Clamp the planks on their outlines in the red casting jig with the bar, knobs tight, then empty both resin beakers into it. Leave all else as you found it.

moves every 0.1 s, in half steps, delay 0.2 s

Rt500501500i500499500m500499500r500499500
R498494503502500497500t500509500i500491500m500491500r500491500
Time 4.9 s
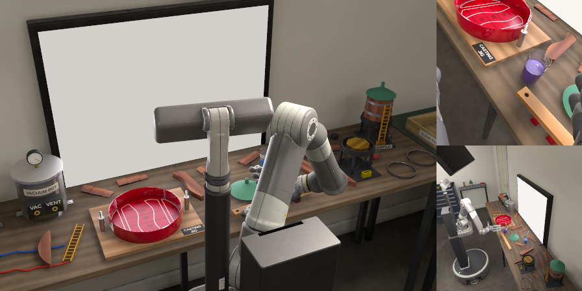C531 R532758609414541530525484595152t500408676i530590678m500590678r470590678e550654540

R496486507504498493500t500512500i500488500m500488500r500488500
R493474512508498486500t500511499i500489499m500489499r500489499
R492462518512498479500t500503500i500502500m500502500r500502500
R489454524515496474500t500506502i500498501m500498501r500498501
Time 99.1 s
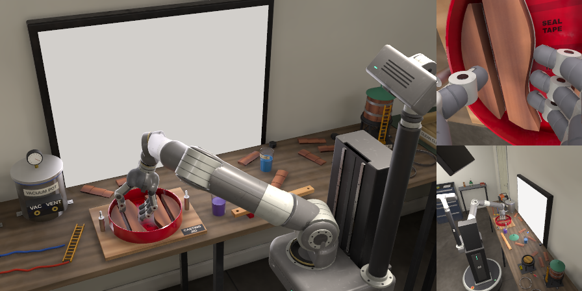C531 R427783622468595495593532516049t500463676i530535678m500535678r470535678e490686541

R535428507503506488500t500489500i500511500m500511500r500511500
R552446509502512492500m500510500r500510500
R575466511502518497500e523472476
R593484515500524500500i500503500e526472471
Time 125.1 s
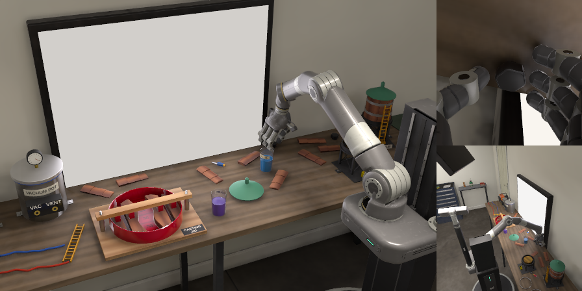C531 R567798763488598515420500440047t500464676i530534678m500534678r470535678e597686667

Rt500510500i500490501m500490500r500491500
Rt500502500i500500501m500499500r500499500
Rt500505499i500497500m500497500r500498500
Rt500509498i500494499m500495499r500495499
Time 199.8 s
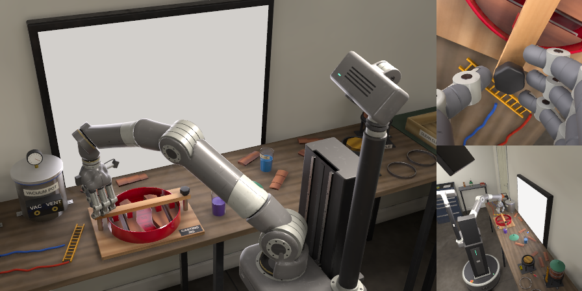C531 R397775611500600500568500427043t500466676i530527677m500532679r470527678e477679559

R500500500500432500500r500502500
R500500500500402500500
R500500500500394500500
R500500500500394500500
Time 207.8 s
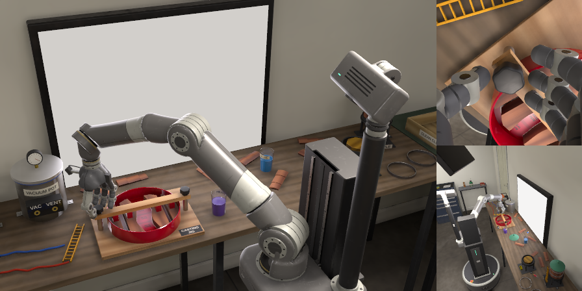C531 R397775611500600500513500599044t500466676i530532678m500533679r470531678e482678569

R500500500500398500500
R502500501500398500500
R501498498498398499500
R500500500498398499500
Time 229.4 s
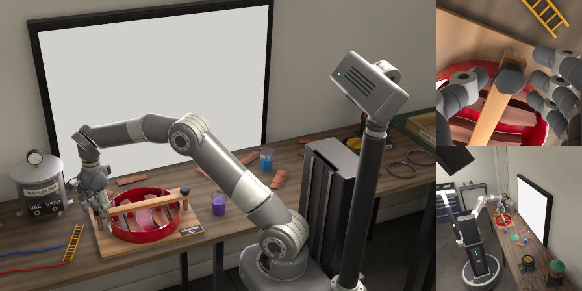C531 R397776611500600500417500555047t500464676i530534678m500535678r470534678e483678570

R500500500500432500500
R500500500498472499500
R500500500
hold
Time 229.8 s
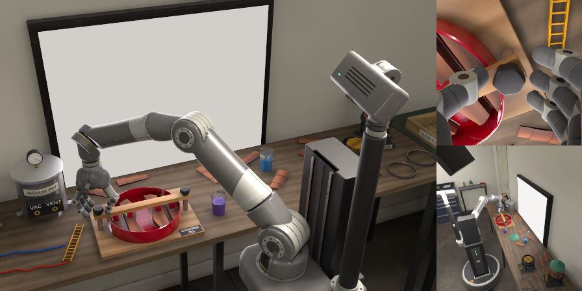C531 R397776611500600500400500510047t500464676i530534678m500535679r470534678e484678573

hold
hold
R502498504
R503496506
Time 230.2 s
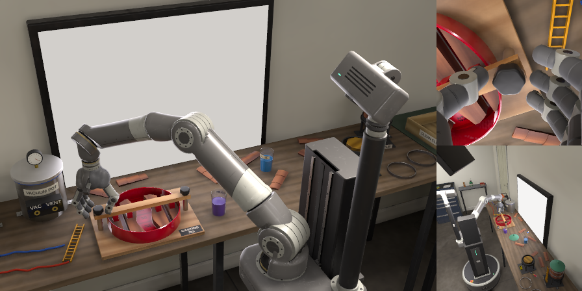C531 R397776611500600500400500509047t500464676i530534678m500535678r470534678e484679573

R504496509
R501496510
R501498510
R502498508502500501500
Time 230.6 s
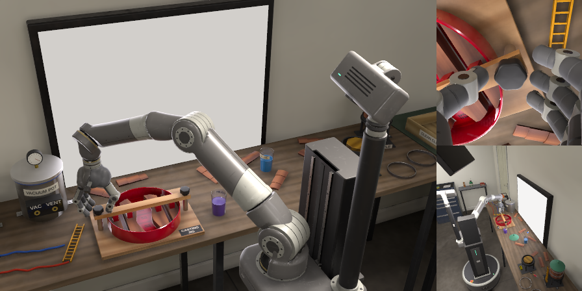C531 R398775613500600500400500510047t500464676i530534678m500535678r470534678e484679574

R502498504
hold
hold
R500500500t500505500i500496500m500495500r500496500
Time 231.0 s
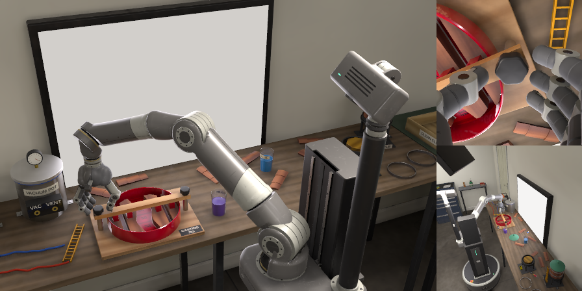C531 R398775614500600500400500510047t500464676i530534678m500535679r470534678e484678574

Rt500513500i500488500m500487500r500488500
Rt500513500i500488500
Rt500512500i500488500m500488500r500488500
Rt500502498i500501499m500499498r500501499
Rt500508495i500499498m500495497r500500498
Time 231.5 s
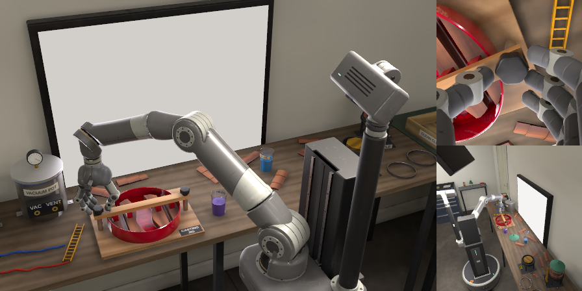C531 R398775614500600501400500510029t500474676i530524678m500527679r470524678e484678574

Rt500517491i500495496m500489495r500496497
Rt500518492i500493497m500488496r500493497
Ri500493498m500487496
R500498500500506500500t500515494i500492498m500486496r500496499
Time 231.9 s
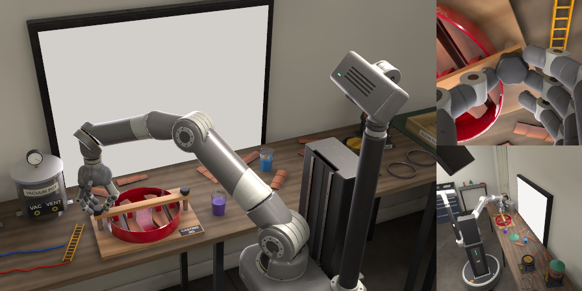C531 R398776614500600500400500510026t500478674i530522676m500527678r470519675e484678574

R501498498500512500500t500517494m500485496r500497500
R501500498500520500500t500516494
R501502498500526500500
R502502497500532500500t500518493i500491498m500484496r500498500e500500500
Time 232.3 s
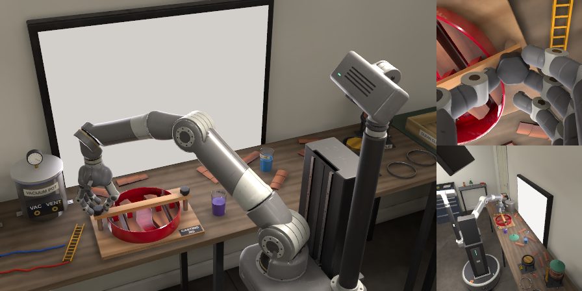C531 R399776614500600500401500516025t500478674i530522676m500526678r470515675e485678573

R502504497498534499500t500521491i500489497m500483495r500497499
R502504497498536499500t500524490i500488496m500481494r500496499
R502504497500536500500t500523490
R502504497500536500500t500524490i500487496m500480494r500497499
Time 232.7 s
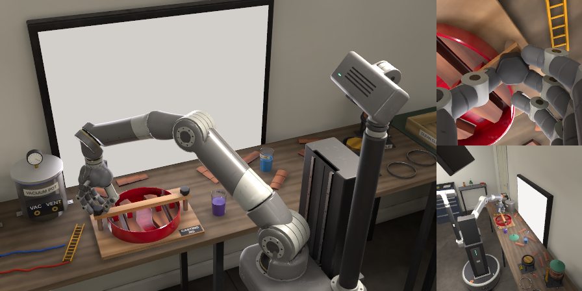C531 R399776613500600500408500539024t500478674i530521677m500526678r470513674e485678573

R502504497501538498500
R500504496499538497500
R499504497498536499500
R499504497500536500500
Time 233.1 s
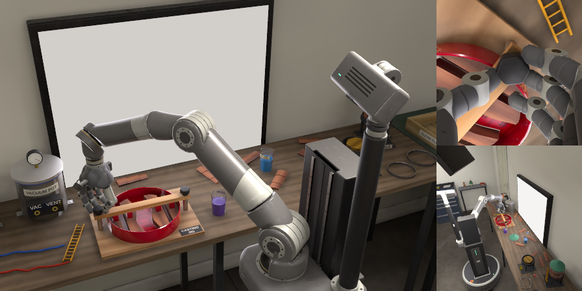C531 R400776613500600501422499563024t500479674i530521677m500526678r470510673e484677570

R500504496500538500500
R500504496500538500500
R499504497498538499500
R499504497499538497500
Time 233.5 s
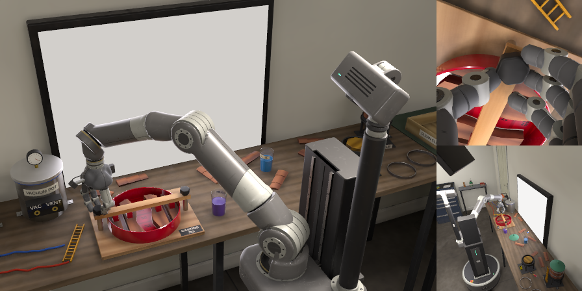C531 R400776612499600500442499582024t500479674i530521677m500526678r470510673e484676568

R499504497501538498500
R498504496500538500500
R498504496498538499500t500523490i500486495
R498504496498538499500
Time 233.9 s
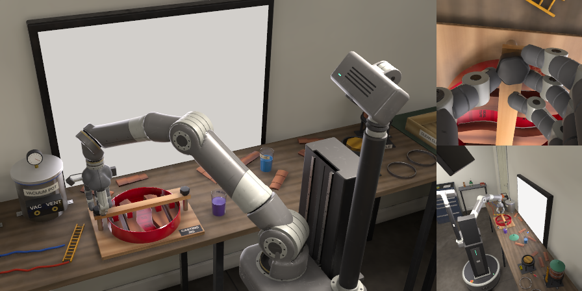C531 R400776611500600501466499594024t500479674i530521677m500526678r470510673e483675566

R498504496500538500500
R498504496500538500500
R498504496498540499500
R497504498498540499500
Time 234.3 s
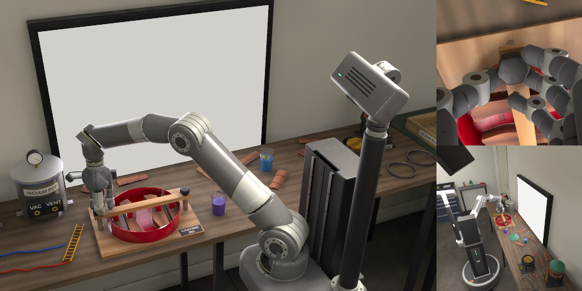C531 R400776610499600501493499600023t500479674i530521677m500526678r470510673e482675564

R497504498498540499500e495504497
R495504497500540500500
R496502495500540500500i500484495
R498502496499538497500
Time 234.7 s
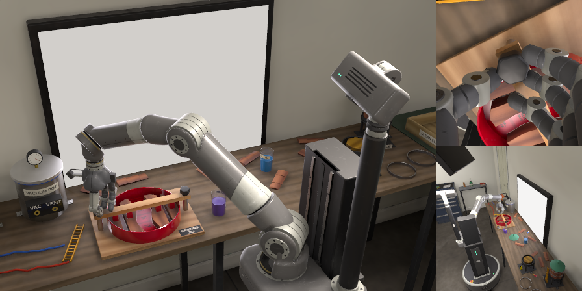C531 R400776610499600500523500597022t500480674i530522677m500525678r470510673e481675562

R498502496498534499500t500520491i500483494
R497502498498526499500
R498502496498520499500
Rt500519492i500484494m500483494
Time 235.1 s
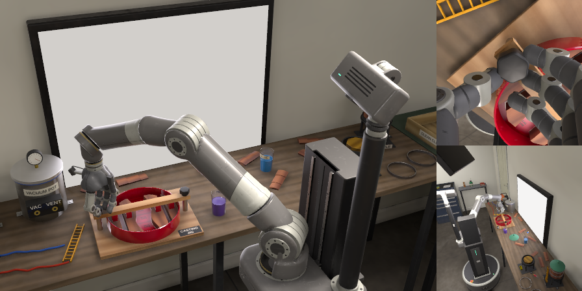C531 R400776609500600501542500591020t500481674i530523678m500524678r470510673e480675560

hold
R499502497498506499500
hold
R501502498
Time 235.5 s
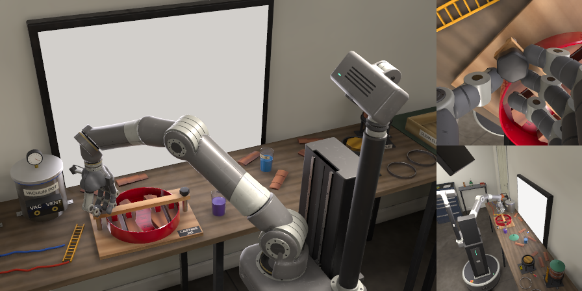C531 R399776609500600501546500589019t500481674i530524677m500524678r470510673e480676560

hold
Rt500514495i500487496m500488496
R501502498500504500500t500505498i500496499m500496499
R501500498500502500500t500499500i500501500m500501500r500501500
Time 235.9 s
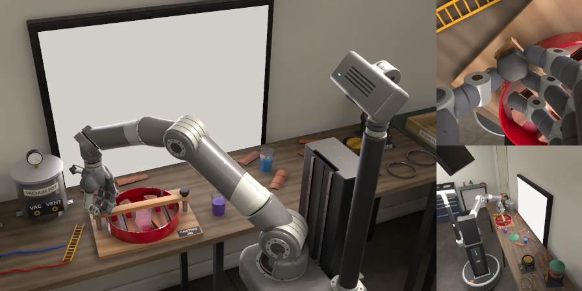C531 R399776609500600501546500589020t500480674i530524677m500524678r470510673e480676560

R501500498498500499500t500498500i500502500m500502500r500502500
R503500499498498499500t500497500i500503500m500503500r500504501
Rt500496500i500503500m500504500r500505501
Rt500486501i500510500m500509500r500517503
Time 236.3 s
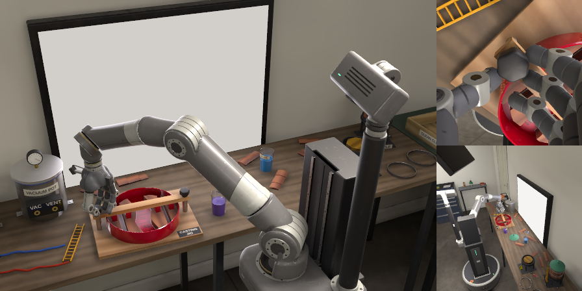C531 R400776609500600500544500590024t500479674i530527678m500526678r470511673e480675560

Rt500486501i500511500m500506500r500518503
Rt500489501i500507500r500516503
Ri500499500r500509502
hold
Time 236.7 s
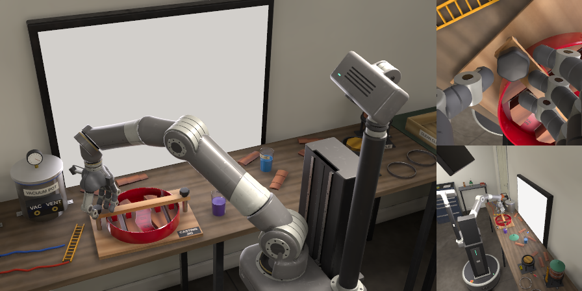C531 R400776609500600500545500589043t500467675i530537678m500533678r470528677e480676560

R500498500r500503501
R500488500
R500476500
R502460501
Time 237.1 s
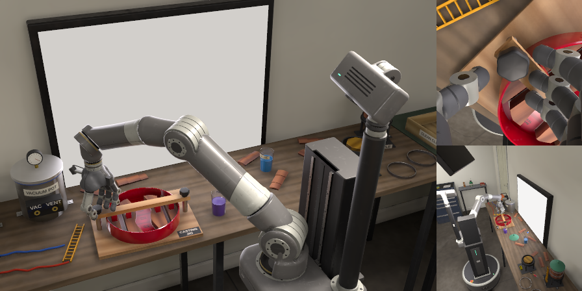C531 R400775609500600500545500589045t500465675i530534678m500533678r470533678e480675560

R505448503502502501500
R513446510505504503500
R525452517510506506500t500495501i500504500m500504500r500505500
R542468527516510512500t500487501i500513500m500513500r500513500
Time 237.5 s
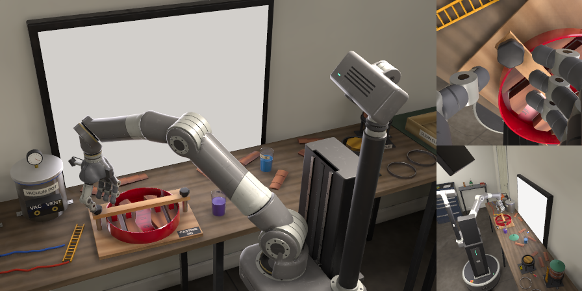C531 R401765610499600502546499589045t500465675i530533678m500533678r470533678e483671558

R555484532520512516500t500479501i500521500m500521500r500521500
R564494537522514517500t500481500i500519500m500519500r500518500
R565500540524516518500i500512500e566450474
R567504544526518519500e565456475
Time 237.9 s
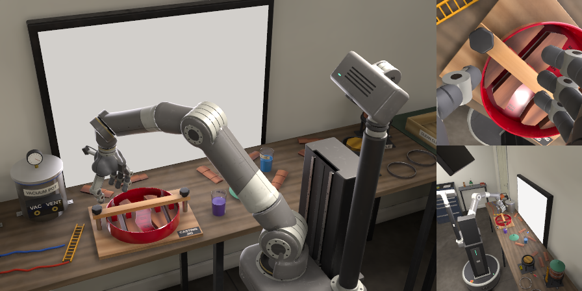C531 R412760617488598517554492584078t500449677i530551678m500551679r470551678e496659552

R568504542525516521500
R566502541524514523500
R567502544523514525500
R569502545523516525500
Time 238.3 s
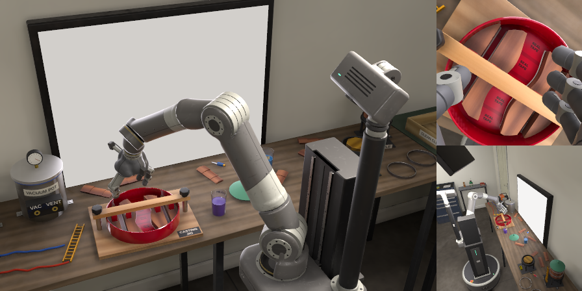C531 R428761628474589539567488573089t500443676i530555678m500555679r470555678e509651547

R569502545521516524500
R569502545519514523500
R573502549517514522500
R578502552517518519500
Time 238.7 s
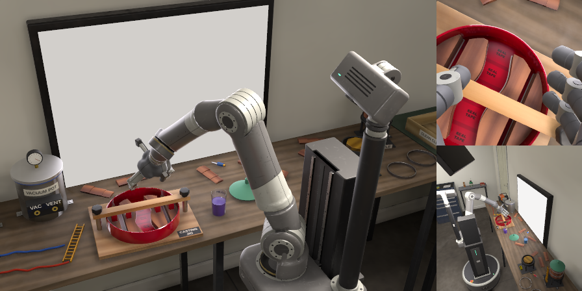C531 R444761639465576554577491563089t500443676i530555678m500555679r470555678e517647542

R583500557517520514500
R583500557515520513500
R583502560514520512500
R588510560515520513500e460518509
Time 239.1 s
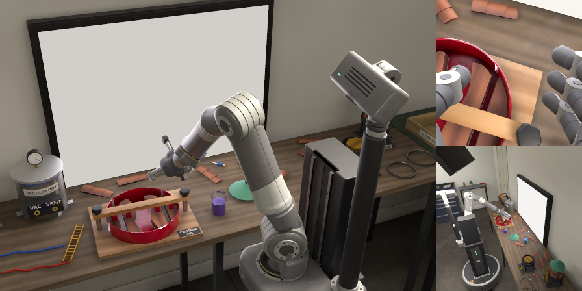C531 R459761649464566566585494553090t500443676i530555678m500556679r470555678e514648538

R583514557516518512500e452524519
R574518552515516511500e451526529
R566520545512514511500
R552520535511512509500
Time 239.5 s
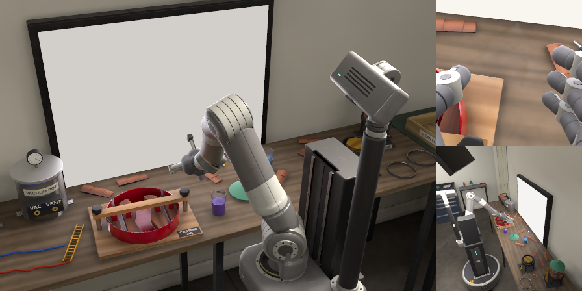C531 R477763662468555577592497540090t500443676i530555678m500556679r470555678e506652543

R534514522509508505500
R516506509503504502500
R505502503
hold
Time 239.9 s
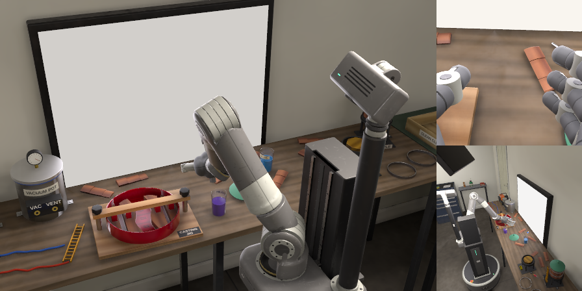C531 R486766667470550582594500535090t500443676i530555678m500556679r470555678e501655549

hold
hold
B494500500
B484500500
